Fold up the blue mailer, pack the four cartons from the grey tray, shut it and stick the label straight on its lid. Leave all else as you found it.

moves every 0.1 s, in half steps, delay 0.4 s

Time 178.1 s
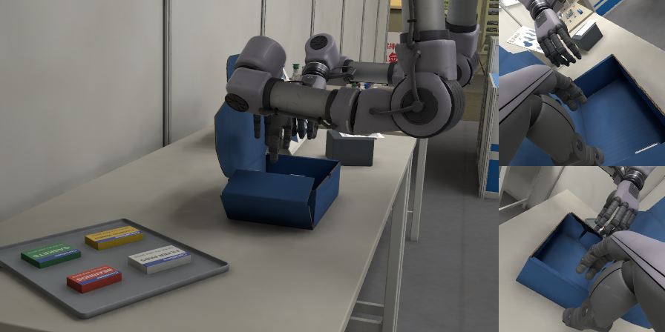C514 R536574630494599484467483407051t515514624i523580626m505580625r486580622l465581609e616534633 L516573574502599513478513403064t515493625i524413626m505414625r486413622l464414609e567537496

R480556436508502498500 L474540416532502492500t500501500i500501500m500501500
R489578462 L476560424526500493500t499506500i500499500r500501500l500501500
R495590485 L478572442519498496500t499512501i500495500l500500501
R499586497 L489552469l500499500
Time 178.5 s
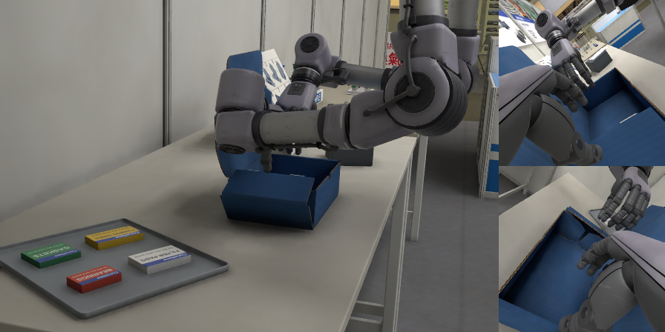C514 R529578607499600497463497407070t515504624i524589626m505589625r485589622l463589609e609538611 L512573560512590542476544414055t515487625i524417626m505416625r486416622l464416609e561532476

R500570500 L497520493503500499500
R499548502 L506502523
R501534503 L518496550497500501500
R505528503 L522494562486500503500
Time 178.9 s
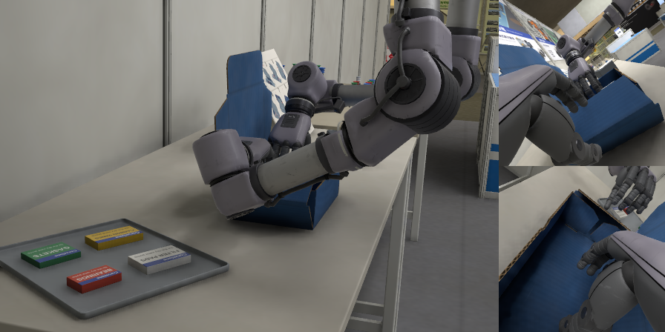C514 R526596599500600500462500407070t515504624i524589626m505589625r485589622l463589609e607538600 L507585546515580558478560423056t515489624i524418626m505417625r486417622l464416610e556530470

Rt498502500 L520494561474500507500l500501500
Rt497502500 L517498554470500509500
Rm500501501 L515504546470500509500
Rt497503500 L512506537470500509500
